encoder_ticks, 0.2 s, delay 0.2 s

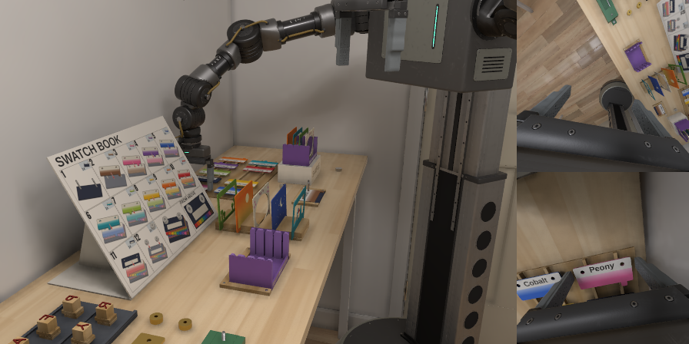R joints 80 25 -125 53 -52 15 -99, 611 -364 26, 0 0 -100, 70 -71 0, 110. L joints 135 32 -133 90 -75 36 138, 551 350 439, 0 0 -100, 0 -100 0, 110. Torso joints 858. Base. Camera 1027 947 494, -42 -86 -30, -90 44 0
2953,2337,623,2648,1459,2215,919,110,3579,2417,532,3067,1196,2463,3616,110,858,0,0,2048

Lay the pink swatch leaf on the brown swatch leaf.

2952,2337,624,2648,1461,2213,920,107,3579,2417,532,3068,1196,2463,3616,110,858,0,0,2048
